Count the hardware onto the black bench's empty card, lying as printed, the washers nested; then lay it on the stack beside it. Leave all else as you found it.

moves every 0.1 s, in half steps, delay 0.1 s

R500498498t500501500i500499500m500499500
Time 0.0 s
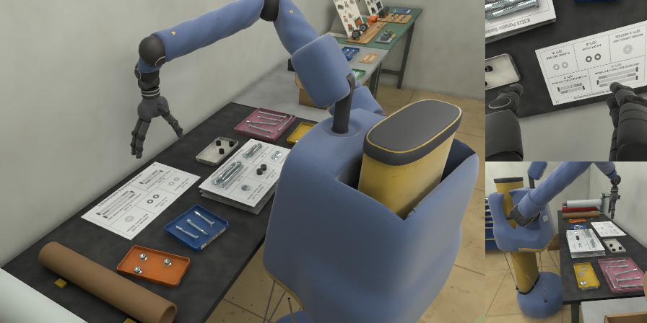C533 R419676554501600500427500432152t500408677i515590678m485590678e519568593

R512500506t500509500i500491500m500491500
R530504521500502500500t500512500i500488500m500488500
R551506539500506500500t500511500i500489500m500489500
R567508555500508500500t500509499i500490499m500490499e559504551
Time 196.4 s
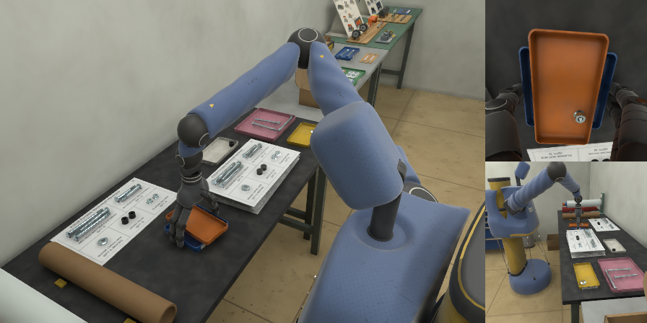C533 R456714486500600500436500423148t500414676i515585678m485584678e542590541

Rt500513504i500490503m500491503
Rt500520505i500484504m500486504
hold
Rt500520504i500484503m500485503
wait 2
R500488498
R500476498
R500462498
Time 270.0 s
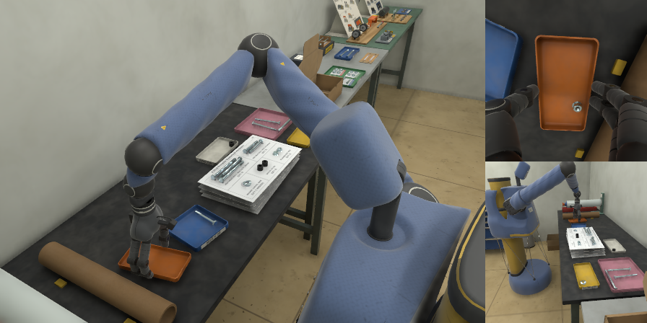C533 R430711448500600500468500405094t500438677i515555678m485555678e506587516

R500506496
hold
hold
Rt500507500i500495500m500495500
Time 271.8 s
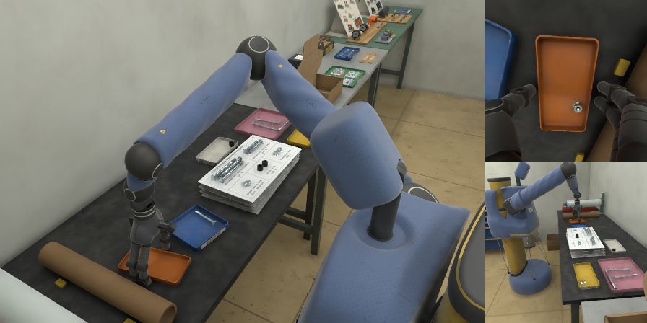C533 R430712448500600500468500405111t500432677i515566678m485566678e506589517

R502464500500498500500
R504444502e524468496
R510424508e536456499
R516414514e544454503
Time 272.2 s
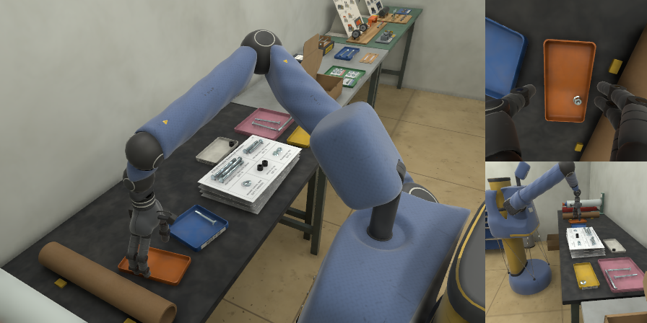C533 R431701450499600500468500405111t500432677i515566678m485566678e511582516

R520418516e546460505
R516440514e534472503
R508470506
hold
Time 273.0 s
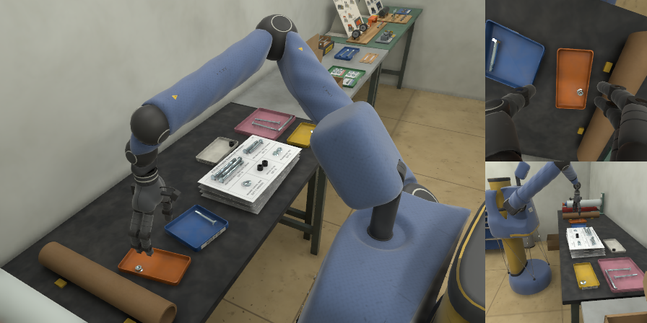C533 R434689453500600500468500405111t500432677i515566678m485566678e518575517

R532452511t500489500i500512500m500513500e546458497
R540438513t500480500i500520500m500520500e564436487
R542438513t500483501i500520500m500520500e562448491
R536446513t500490501e550470503
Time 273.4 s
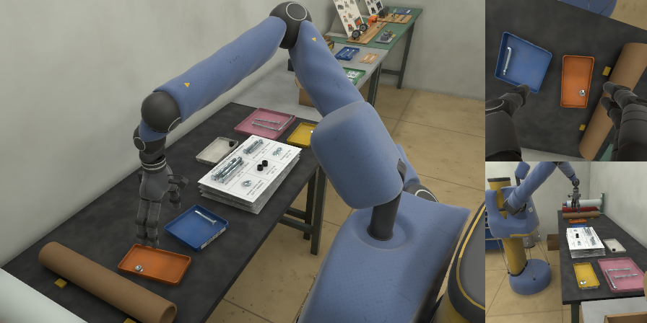C533 R442678456499600500468500405149t500414677i515585678m485585678e530565515

R528456511t500497501e538482507
R520466506t500495499m500501500e528486503
R516476504t500497499
R510486500
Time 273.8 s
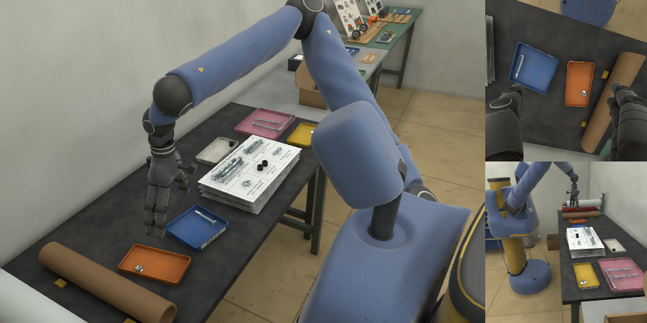C533 R446671458499600500468500405152t500409678i515591678m485590678e536561516

hold
hold
R498498498
hold
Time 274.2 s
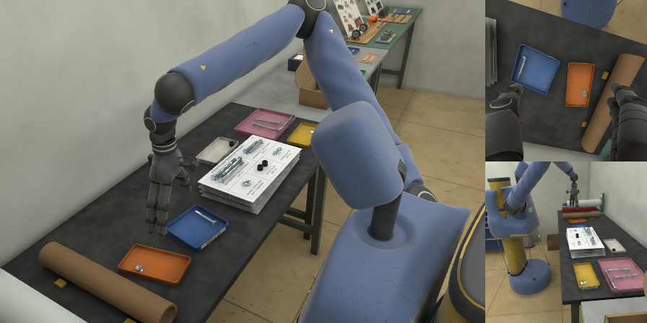C533 R447670458500600500468500405152t500409677i515591678m485590678e538561516

hold
hold
hold
hold
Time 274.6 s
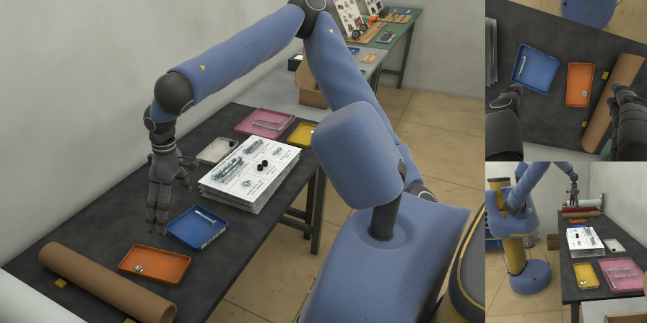C533 R447670458500600500468500405152t500409677i515591678m485590678e538561516

hold
hold
hold
hold
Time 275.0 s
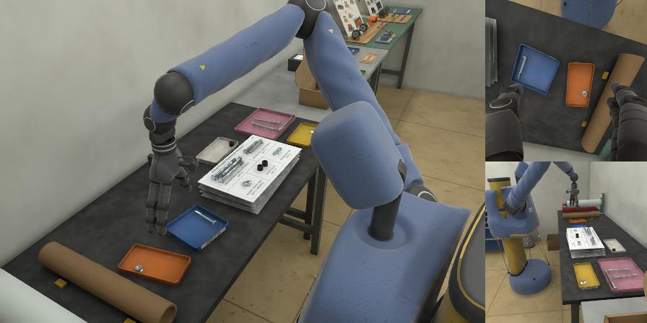C533 R447670458500600500468500405152t500409677i515591678m485590678e538561516

done
